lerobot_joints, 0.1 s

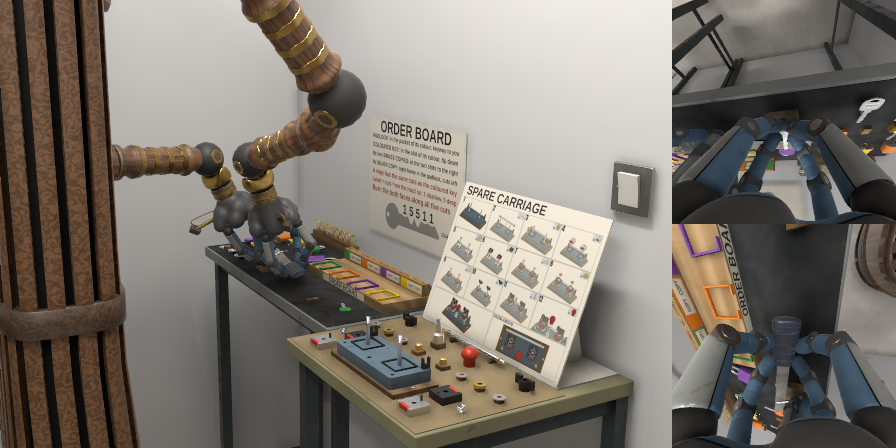R joints -7 45 -104 76 25 -73 -25, 469 226 43, 36 3 -93, -60 77 -21, 36, tips 0 -30 175, 26 8 175, 4 26 177, -25 -6 176. L joints 10 -23 13 108 21 -63 -82, 445 359 37, 44 -8 -90, -49 81 -32, 10, tips 0 9 178, 11 -2 179, -1 -20 180, -21 1 180. Torso joints 679. Base. Camera -354 -1538 598, 46 86 -23, 88 -47 0
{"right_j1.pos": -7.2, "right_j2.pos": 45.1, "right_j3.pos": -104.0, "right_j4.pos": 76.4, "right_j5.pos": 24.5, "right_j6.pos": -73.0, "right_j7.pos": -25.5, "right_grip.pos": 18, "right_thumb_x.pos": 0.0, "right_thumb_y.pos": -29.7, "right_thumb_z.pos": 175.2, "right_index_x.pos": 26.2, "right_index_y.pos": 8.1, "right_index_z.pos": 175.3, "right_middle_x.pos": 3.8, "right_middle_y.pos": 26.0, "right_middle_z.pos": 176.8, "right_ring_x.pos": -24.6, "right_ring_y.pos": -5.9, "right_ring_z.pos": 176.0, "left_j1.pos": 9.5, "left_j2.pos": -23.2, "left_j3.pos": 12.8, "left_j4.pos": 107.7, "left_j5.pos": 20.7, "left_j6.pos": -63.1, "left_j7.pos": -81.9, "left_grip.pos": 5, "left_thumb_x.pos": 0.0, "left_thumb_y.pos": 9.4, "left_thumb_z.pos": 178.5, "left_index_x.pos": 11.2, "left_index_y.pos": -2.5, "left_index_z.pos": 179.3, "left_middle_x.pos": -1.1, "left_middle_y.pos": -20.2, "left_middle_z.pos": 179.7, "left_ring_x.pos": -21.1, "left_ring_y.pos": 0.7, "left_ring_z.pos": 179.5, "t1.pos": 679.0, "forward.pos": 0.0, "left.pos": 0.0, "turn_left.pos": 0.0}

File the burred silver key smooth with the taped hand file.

{"right_j1.pos": -7.1, "right_j2.pos": 45.0, "right_j3.pos": -103.7, "right_j4.pos": 76.6, "right_j5.pos": 24.1, "right_j6.pos": -72.6, "right_j7.pos": -25.5, "right_grip.pos": 11, "right_thumb_x.pos": 1.0, "right_thumb_y.pos": -11.5, "right_thumb_z.pos": 165.2, "right_index_x.pos": 7.5, "right_index_y.pos": -15.6, "right_index_z.pos": 164.6, "right_middle_x.pos": -14.1, "right_middle_y.pos": 1.8, "right_middle_z.pos": 160.7, "right_ring_x.pos": -4.5, "right_ring_y.pos": 15.0, "right_ring_z.pos": 163.7, "left_j1.pos": 9.5, "left_j2.pos": -23.1, "left_j3.pos": 12.7, "left_j4.pos": 107.4, "left_j5.pos": 20.5, "left_j6.pos": -63.1, "left_j7.pos": -81.7, "left_grip.pos": 0, "left_thumb_x.pos": 0.0, "left_thumb_y.pos": -3.9, "left_thumb_z.pos": 170.5, "left_index_x.pos": -10.4, "left_index_y.pos": -0.3, "left_index_z.pos": 165.4, "left_middle_x.pos": -0.1, "left_middle_y.pos": 2.2, "left_middle_z.pos": 166.5, "left_ring_x.pos": 0.1, "left_ring_y.pos": -0.3, "left_ring_z.pos": 167.3, "t1.pos": 678.9, "forward.pos": 0.0, "left.pos": 0.1, "turn_left.pos": 0.0}
